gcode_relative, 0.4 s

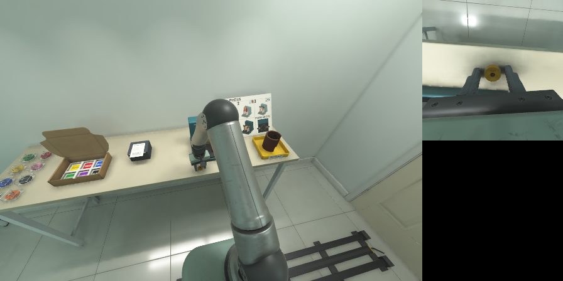R 549 93 14, 1 0 -100, -16 99 0, 46. Base. Head -11 43. Camera 14 134 742, 72 -14 -68, -20 -98 0

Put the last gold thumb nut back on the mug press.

G91 G1 X0.4 Y-0.1 Z-0.3 A0.0 B0.0 C0.0 S0.0
